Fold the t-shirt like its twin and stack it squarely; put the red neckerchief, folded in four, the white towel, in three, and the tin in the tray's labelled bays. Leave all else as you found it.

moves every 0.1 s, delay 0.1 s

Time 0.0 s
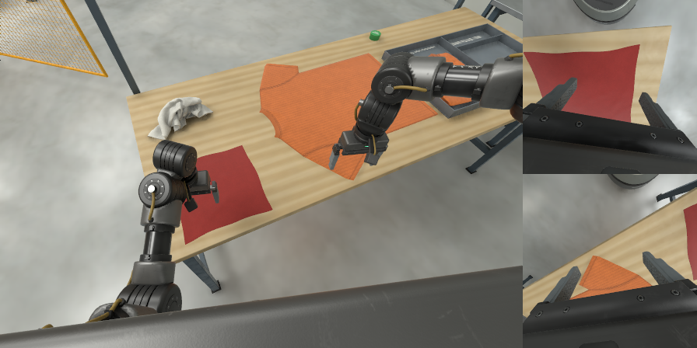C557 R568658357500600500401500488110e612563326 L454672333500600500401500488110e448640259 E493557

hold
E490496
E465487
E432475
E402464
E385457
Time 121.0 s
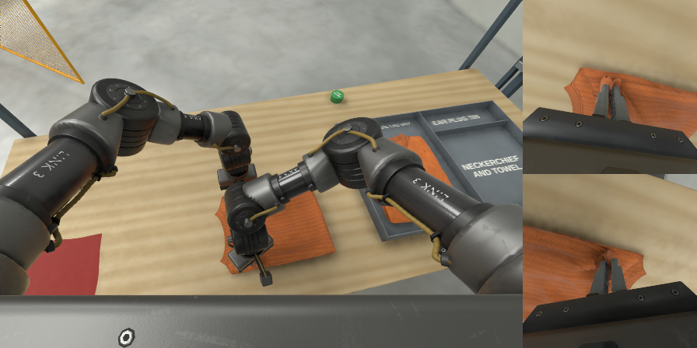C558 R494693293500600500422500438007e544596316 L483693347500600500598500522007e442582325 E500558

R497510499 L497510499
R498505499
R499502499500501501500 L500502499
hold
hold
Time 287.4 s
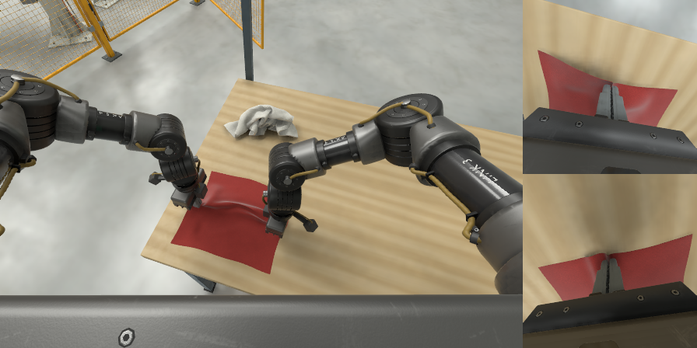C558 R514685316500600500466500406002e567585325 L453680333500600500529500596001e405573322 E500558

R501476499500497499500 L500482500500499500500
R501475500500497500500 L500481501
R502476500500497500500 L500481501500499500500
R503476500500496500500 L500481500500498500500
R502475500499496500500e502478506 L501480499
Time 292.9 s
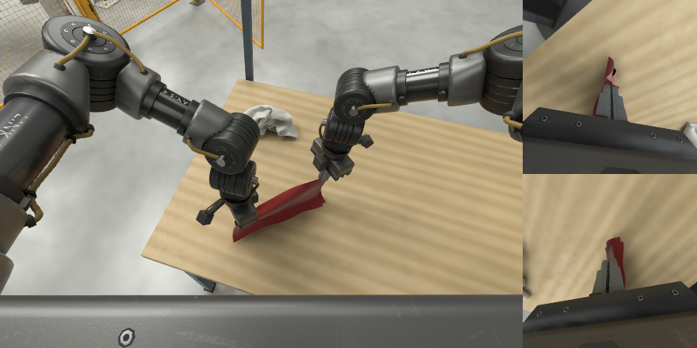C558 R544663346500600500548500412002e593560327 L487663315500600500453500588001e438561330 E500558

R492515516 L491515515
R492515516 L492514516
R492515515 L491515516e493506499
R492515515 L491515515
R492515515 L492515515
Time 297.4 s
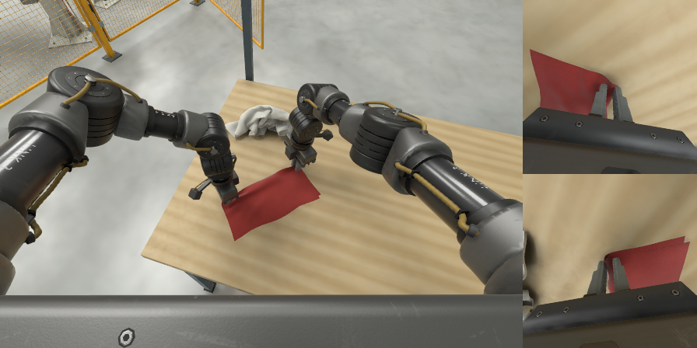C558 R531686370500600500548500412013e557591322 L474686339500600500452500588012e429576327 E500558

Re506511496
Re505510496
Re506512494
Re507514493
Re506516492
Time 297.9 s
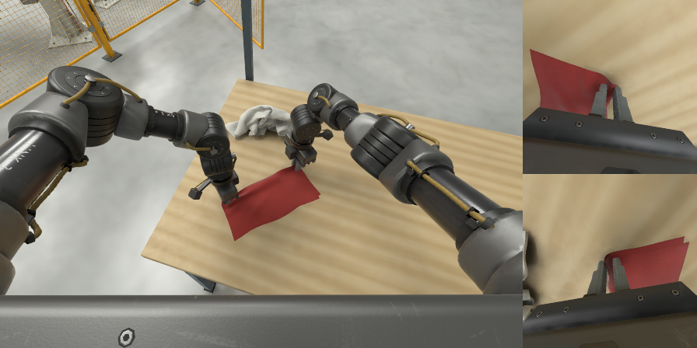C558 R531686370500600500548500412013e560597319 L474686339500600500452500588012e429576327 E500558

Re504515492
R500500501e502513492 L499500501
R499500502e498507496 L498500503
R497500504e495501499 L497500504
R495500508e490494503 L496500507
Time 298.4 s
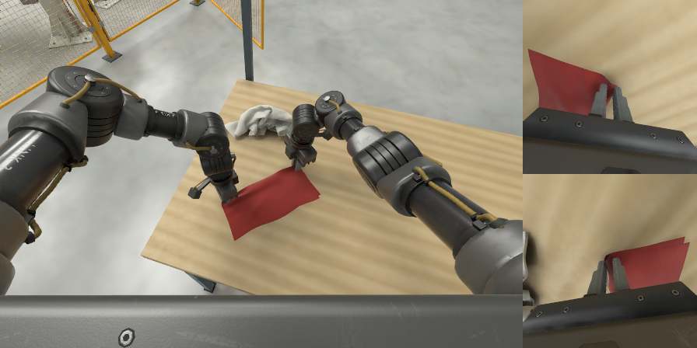C558 R531686372500600500548500412013e560602316 L473686341500600500452500588012e429576327 E500558

R494500510e487489506 L495500510
R493500512e483484508 L494500512500501500500
R493500513e482484507 L493499513
R492499514e482488504 L492499514
R493498513500500499500e486493501 L493498512
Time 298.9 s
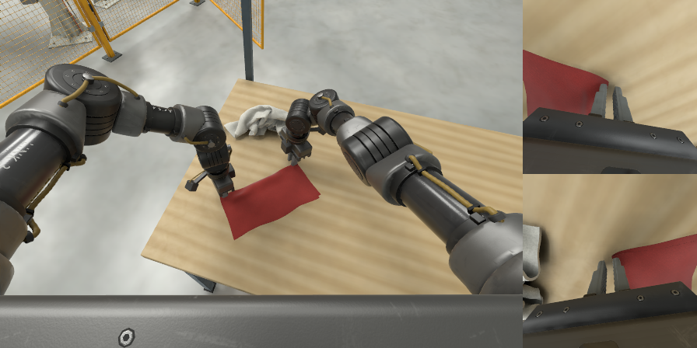C558 R527686378500600500548500412013e552594319 L470686347500600500453500588012e428575327 E500558

R495495509e492497500 L495494509
R497490506e499500500 L497490506
R498486504e505505499 L499487503
R499485502e507507498 L499485502
R500485502e506504499 L499484501
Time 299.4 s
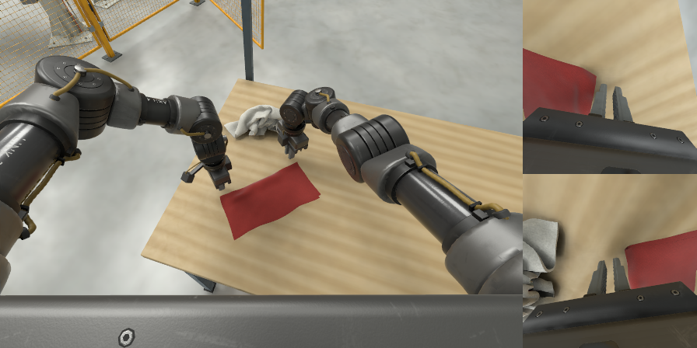C558 R526680381501600500548500412013e552595319 L468680350500600500453500588012e427571328 E500558

R499485502 L499485501
R499486501 L499486501
R500489501 L499489501
R500492501 L500492501
R500494500 L501494501
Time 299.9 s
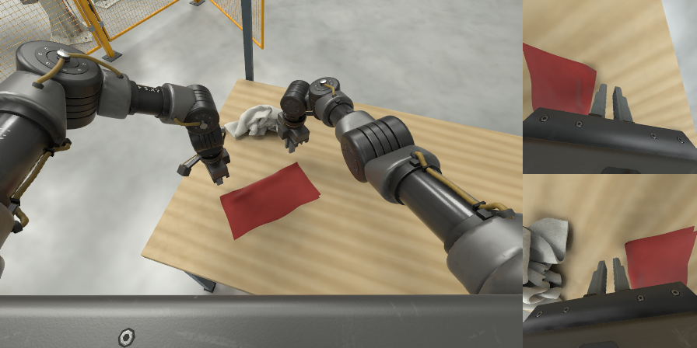C558 R525674381501600500548500412013e553594320 L468674350500600500453500588012e425567329 E500558

hold
hold
hold
hold
Re498489505
Re494479509
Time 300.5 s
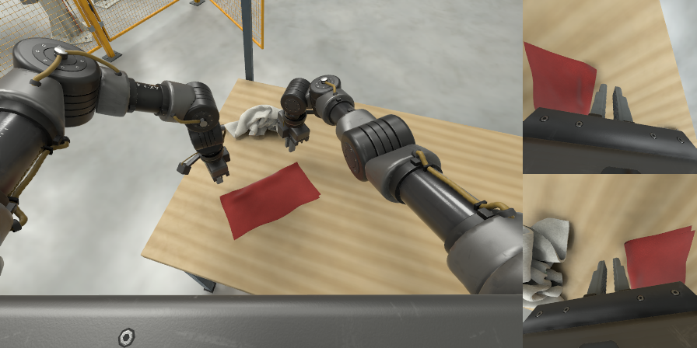C558 R525673381501600500548500412013e553593320 L468673350500600500453500588012e425566329 E500558

R500499500e492477509
Re489478507
Re486478506
hold
Re495493502
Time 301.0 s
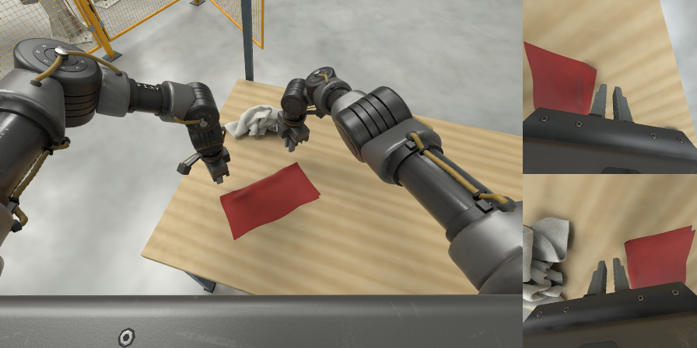C558 R525673381501600500548500412013e548582324 L468673350500600500453500588012e425566329 E500558

L500499500
hold
hold
hold
R500499501500501500500
R499497504501501500500
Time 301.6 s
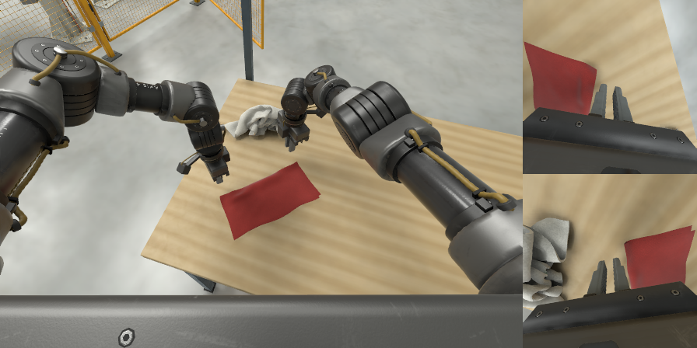C558 R525673381501600500547500412013e547581324 L468673350500600500453500588012e425566329 E500558

R498493508503502500500
R497489512505503499500e501500500
R496485516507504499500
R494482518509505499500
R491478521510506499500
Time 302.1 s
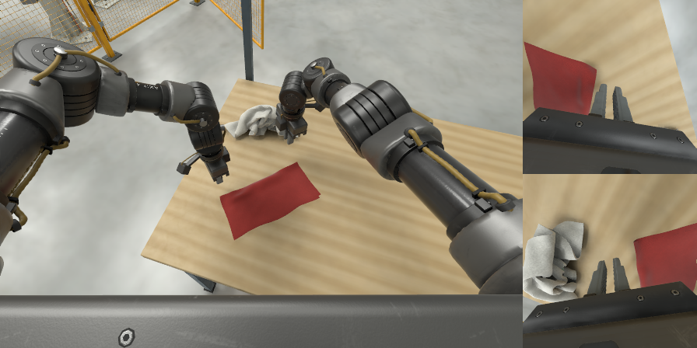C558 R523666389502599512541510409013e548581324 L468673350500600500453500588012e425566329 E500558

R488475521511506500500
R485473519511506501500
R481473515512507501500e504500501
R477473511512506502500e503498501
R474473506512506503500e504498501
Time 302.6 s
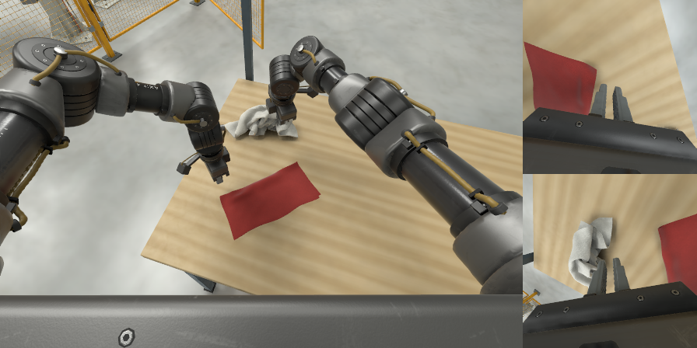C558 R513652398503595532530530409013e549580325 L468673350500600500453500588012e425566329 E500558

R475475503510508506500e507497502
R476477501509511510500e509494504
R477479500508513513500e511491505
R478482496506514515500e512490505
R479486489502514516500e513492504
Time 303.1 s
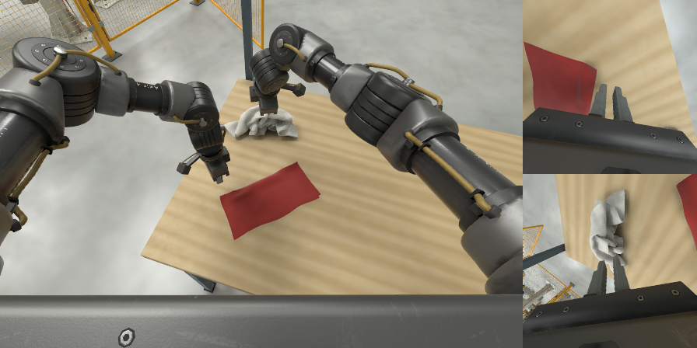C558 R502642397494589545506546411013e554577327 L468673350500600500453500588012e425566329 E500558

R481492482499513515500e514493503
R485498476497513514500e513490504
R489503470495513513500e515490504
R494509465492513511500e515491503
R499513461489513510500e514491503
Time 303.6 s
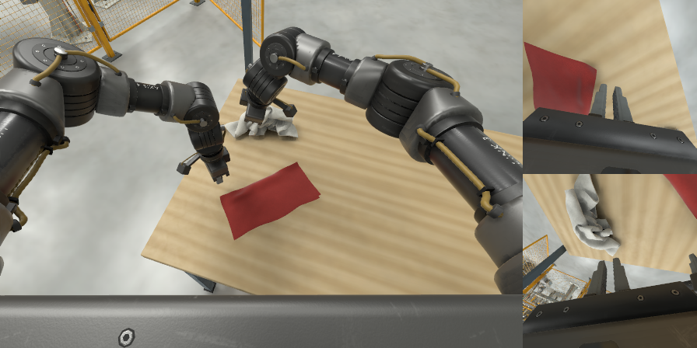C558 R495642382483589541472536411013e561572329 L468673350500600500453500588012e425566329 E500558

R505516457487514508500e515492502
R511519455486515505500e513491502
R516520454486515503500e512491502
R521520454486516501500e512490502
R524518456486515500500e513493501
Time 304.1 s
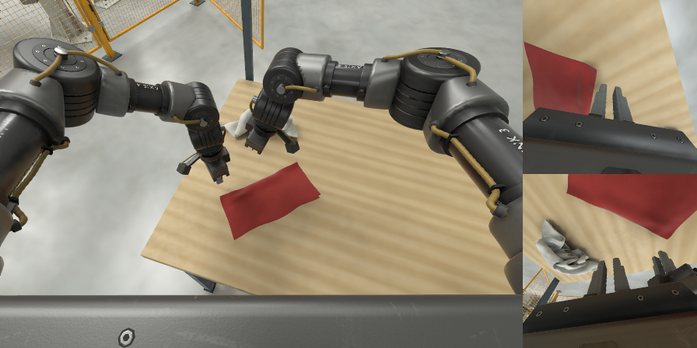C558 R502652358486596524446513417013e568568330 L468673350500600500453500588012e425566329 E500558

R526517458486515498500e510492501
R527515461487514497500e508492501
R526513464489513496500e509495500
R525510467491513496500e508496500
R522508472492511496500e507497500
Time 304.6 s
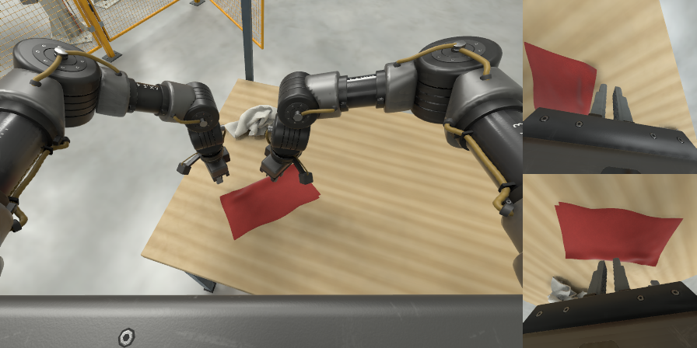C558 R516659339495600507427501431013e574565330 L468673350500600500453500588012e425566329 E500558

R520506477493509496500e506497500
R515504482494507497500e504497500
R511503487496505497500e503497500
R506502493498503498500e501499500
R503501497e501500500
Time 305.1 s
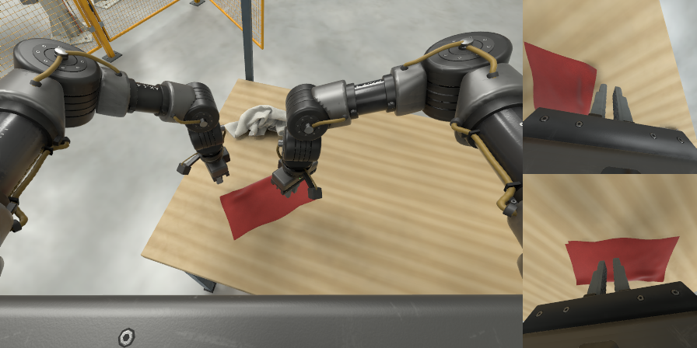C558 R522661332500600500421500439013e576564330 L468673350500600500453500588012e425566329 E500558

Re501500500
hold
hold
R499500500 L502500500500503500500
R498501499500500500504 L504500501500506500504
R498502498 L507499503500509500500
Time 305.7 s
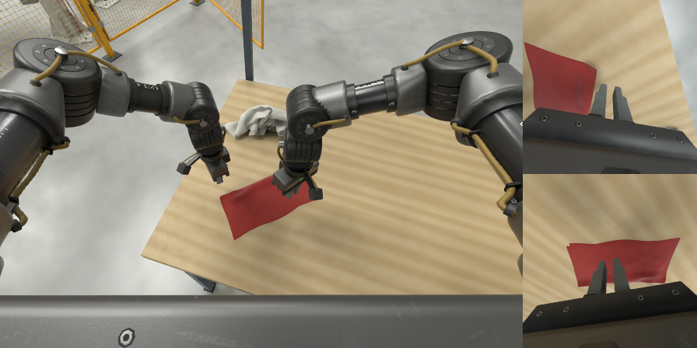C558 R522661332500600500421500439013e576564330 L469673351500600500455500589012e426566329 E500558

R499503497500501500508 L510499504500511500508
R498504497500502500500 L512499504500514500500
R497504496500502500503 L514499504500516500504
R497504496 L515499505500518500500
R497504496500501500504 L515499505500518500503
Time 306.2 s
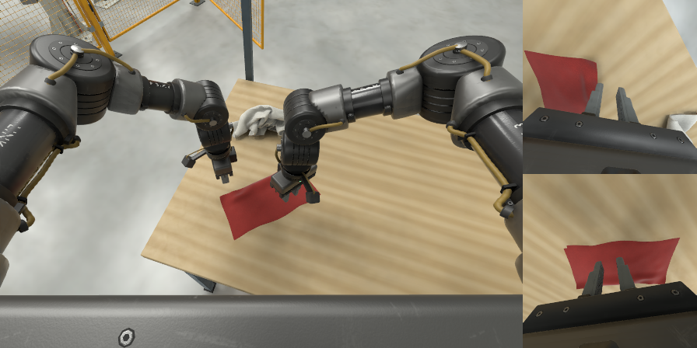C558 R521663330500600500420500441024e574566330 L475673353500600500481500598024e433565329 E500558

R497505496500502500500 L515498505500518500500
R497505496500502500504 L515498505501517500504
R497504497 L515498505501517500500
R497504497500501500503 L514499505500518500504
R497504496500502500500 L515499505500518500500
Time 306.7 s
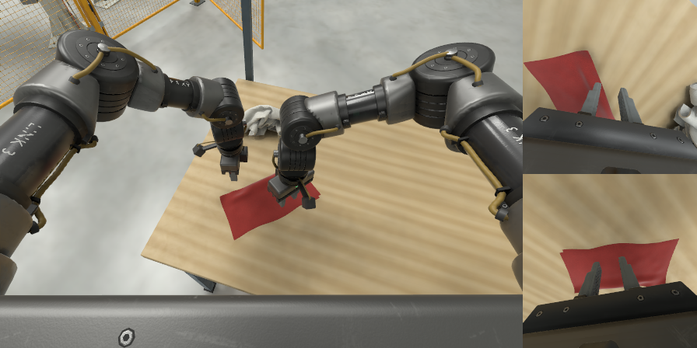C558 R519665328500600500418500442035e573568329 L482672355500600500510500599035e442564330 E500558

R498505496500502500504 L515499505500518500503
R498505496500502500500 L515499505500518500500
R497504496500502500504 L515498505500517500504e515505498
R497504496 L514498505500517500500e512507497
R497504497500501500503 L514499504500518500504e514507497
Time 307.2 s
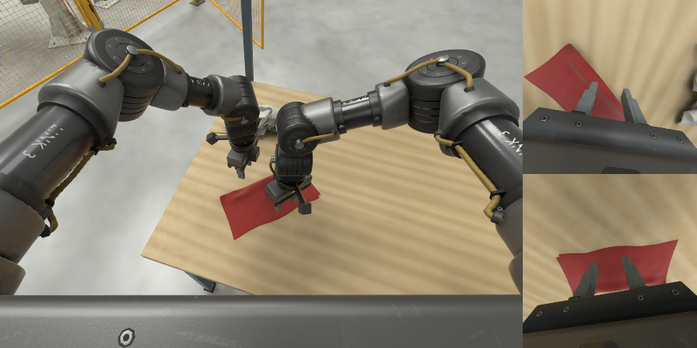C558 R518668326500600500416500445043e571571329 L490671358500600500541500591042e451565329 E500558

R496505497500502500500 L515499505500518500500e515505495
R497505496 L515499505500517500500e515508495
L510500503501510500500e507511497
L503500501501504500500e497514498
L499500500e493516498
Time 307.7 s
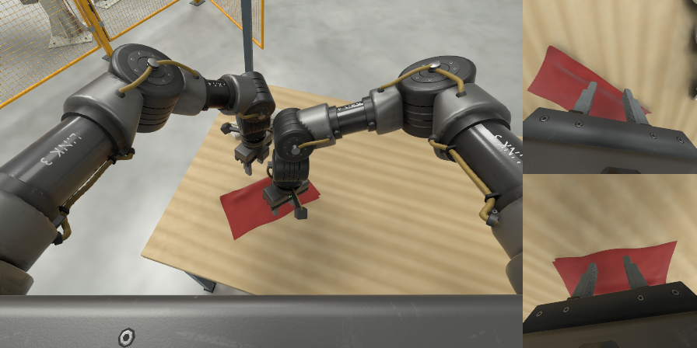C558 R517670325500600500415500447046e570572329 L496671360500600500563500577046e455570327 E500558

Le495517498
Le496517497
Le497516497
R500500500500501501504 L501500500500501500503e500514497
R498503499 L506501500500508500500e508508497
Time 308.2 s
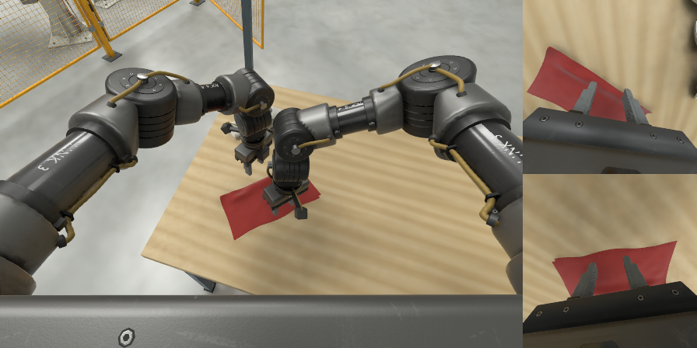C558 R517670325500600500415500447046e570572329 L496671360500600500564500577046e453578325 E500558

R497506499500501500500 L511502500500514500500
R496510502500502500500 L512507496500517500500
R496513506500503500500 L511511491500517500500
R495514507500503500500 L508514488500516500500
R495512507500503500500e491504499 L506512489500513500500
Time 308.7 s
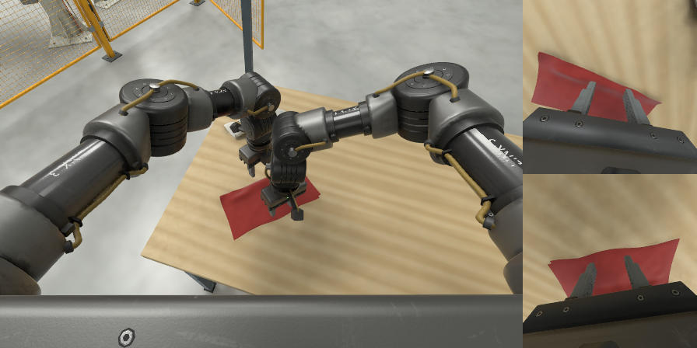C558 R515674326500600500413500450050e568576328 L501675358500600500581500558049e459580323 E500558

R497510506e494503499 L504510491500510500500
R498506504500501500500 L503506494500507500500
R499503502500501500500 L502503497
hold
R500500500
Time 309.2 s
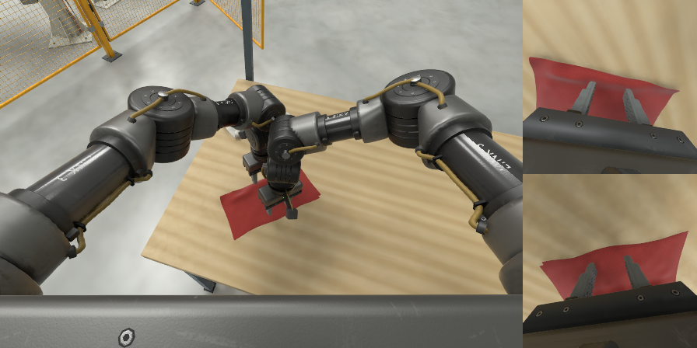C558 R514678329500600499412500453050e566578327 L503679355500600500588500547049e460582322 E500558

hold
hold
R500502500 L500501500
R500504500 L500504500
R500507499 L500507499
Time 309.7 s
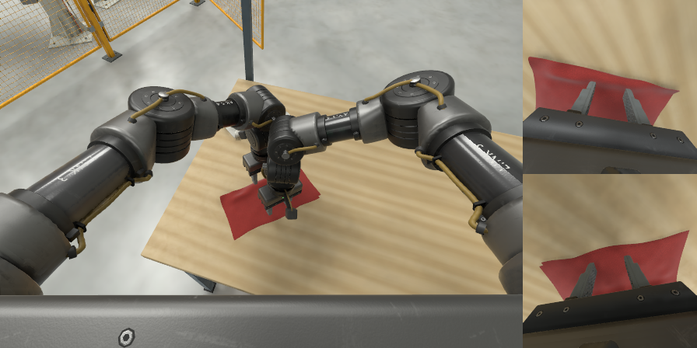C558 R514680329500600499412500453050e566578327 L503680355500600500588500547049e460582322 E500558

R500510500 L500510500
R500512500 L500511500
R500512499501500500500 L500512500
R501510499 L500510500501500500500
R500508500 L500508500
